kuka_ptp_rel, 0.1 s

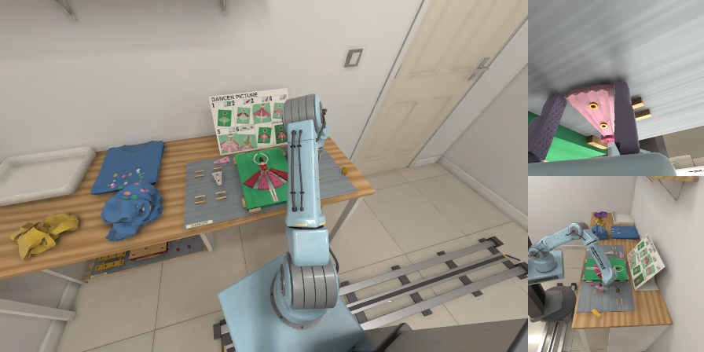R joints 27 52 -25 87 2 64 136, 460 -382 25, -16 5 -98, -50 -86 4, 53. Torso joints 458. Base. Camera 10 145 665, 59 -33 -73, -49 -87 0

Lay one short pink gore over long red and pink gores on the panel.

; hold
